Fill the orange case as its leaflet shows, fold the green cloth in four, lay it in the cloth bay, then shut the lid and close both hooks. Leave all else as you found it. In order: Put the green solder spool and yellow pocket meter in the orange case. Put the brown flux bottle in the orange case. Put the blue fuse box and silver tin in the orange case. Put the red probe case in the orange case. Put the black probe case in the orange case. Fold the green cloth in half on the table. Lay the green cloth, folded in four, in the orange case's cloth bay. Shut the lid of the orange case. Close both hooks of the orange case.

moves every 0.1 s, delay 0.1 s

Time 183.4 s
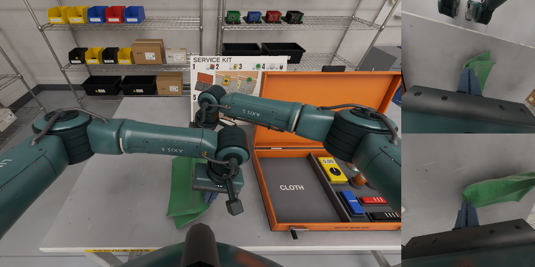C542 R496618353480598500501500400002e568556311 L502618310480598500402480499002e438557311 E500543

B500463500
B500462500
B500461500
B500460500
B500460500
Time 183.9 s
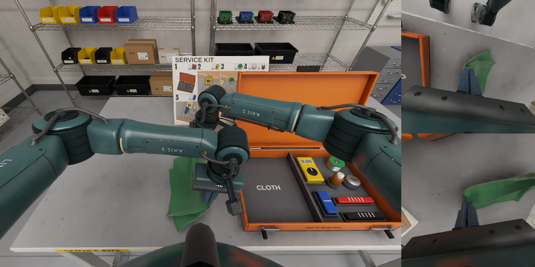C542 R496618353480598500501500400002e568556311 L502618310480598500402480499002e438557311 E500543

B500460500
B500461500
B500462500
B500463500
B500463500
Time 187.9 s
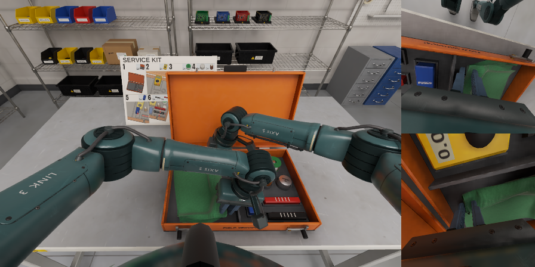C542 R509633353475597500500500400020e579564306 L516634310475597500403475500020e456564308 E500543

R500499500 L500498500
R500490500500500498500 L500489500500500499500
R500480500500500497500 L499479500500500497500
R500473500500499496500 L495473500500500496500
R501470500501497495513 L488473500500500496503
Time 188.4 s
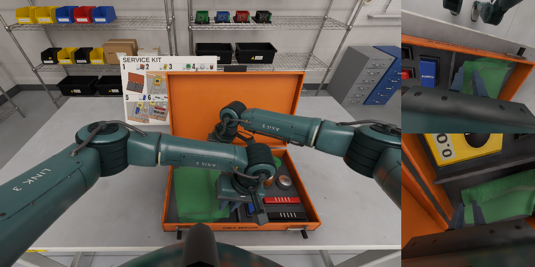C542 R509628353478598500501500400020e579562307 L515628310478598500402478499020e454562309 E500543

R501464500502489493500 L474475501500500496500
R503459500503481490523 L460479502500500496504
R503454501505475487500 L450479502500500496500e443491500
R504450502505473486521 L446479502500500496503e438492494
R505448504505472486500 L444478502500500496500
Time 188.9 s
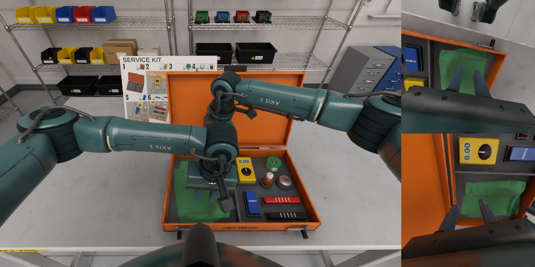C542 R510606353495600502531504405053e576549310 L497615311486599500401486499030e433556311 E500543

R506449507505471486519 L444478503500500496503
R508450513507471487500 L444478502499500497500
R511450519510470488514 L444478502499500497503
R513450526513469490500 L445479502500500496500
R515451531515468492510 L446479503500500496503
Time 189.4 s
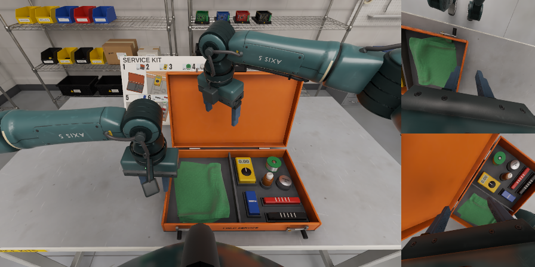C542 R515579360513597520576503435086e572532312 L467603312494600500400494499036e400550300 E500543

R516453535515468493500 L450481502500500497500
R516455536515469493507 L457483502500500498500
R514460533513473494500 L468487502500500498500
R512466528511477495503 L477491501
R509474521509482497500 L488496500
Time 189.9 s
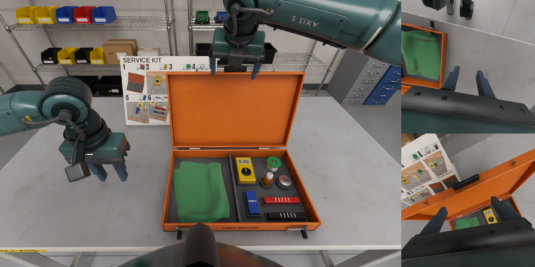C542 R523556377506587549599502485105e579521308 L445595313500600500400500500039e378544281 E500543

R506482515506487498500
R503491508503494498500
L500500501
R499500500501500500500
L500500500
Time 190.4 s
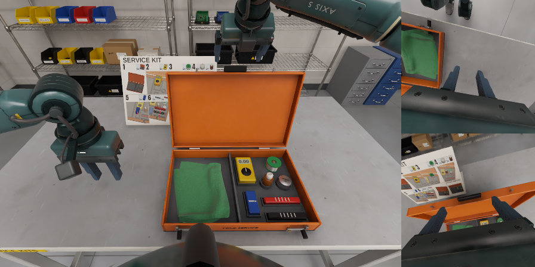C542 R525549383500583556600500500105e582519306 L443594313500600500400500499039e376544278 E500543

hold
hold
hold
L507505507500500499500
L514510515
L521515523
